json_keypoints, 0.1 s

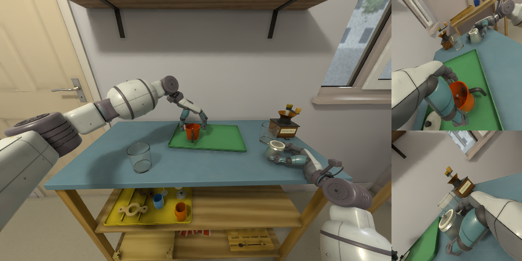R 837 -218 920, 49 85 -20, 87 -50 1, 94, tips 21 0 153, 34 115 155, 9 115 154. L 888 206 970, 0 0 -100, -47 88 0, 100, tips 21 2 153, 33 -118 155, 9 -118 154. Camera 254 23 1304, 85 22 -47, 25 -97 0
{"right": {"points": [778.9, -319.5, 943.7, 787.7, -189.2, 919.2, 887.0, -245.9, 920.1], "thumb": [21.2, 0.5, 153.2], "index": [33.5, 115.2, 154.6], "middle": [9.2, 115.3, 154.3]}, "left": {"points": [887.8, 206.6, 1090.3, 859.8, 259.4, 970.2, 916.2, 153.5, 970.4], "thumb": [21.4, 2.1, 152.9], "index": [33.4, -118.4, 154.8], "middle": [8.6, -118.3, 154.2]}}

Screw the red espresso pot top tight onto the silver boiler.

{"right": {"points": [778.9, -319.5, 943.6, 787.8, -189.2, 919.2, 886.9, -245.7, 920.1], "thumb": [21.3, 1.2, 153.2], "index": [33.5, 114.5, 154.6], "middle": [9.2, 114.5, 154.3]}, "left": {"points": [887.8, 206.5, 1090.2, 863.8, 251.7, 970.1, 912.1, 161.0, 970.3], "thumb": [21.4, -8.6, 152.9], "index": [33.4, -109.2, 154.8], "middle": [8.6, -108.5, 154.2]}}
